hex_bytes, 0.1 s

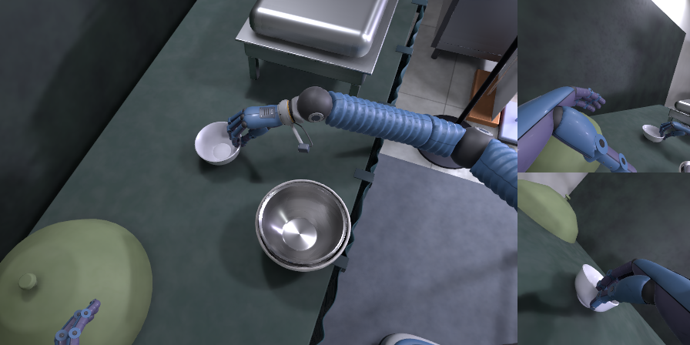R -99 848 543, -52 86 -1, -86 -52 -2, 1, tips 14 34 145, 23 50 142, 6 50 142, -10 57 137. L -231 595 40, 27 50 82, 83 31 -46, 116, tips 15 27 139, 23 -111 142, 6 -111 142, -11 -111 137. Camera 1702, -5 88 47, 100 6 0

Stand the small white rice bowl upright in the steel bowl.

85D83572D800800800FFF800800800800800800800800800800800800800800800800800800000800800800800800800800800800800800800
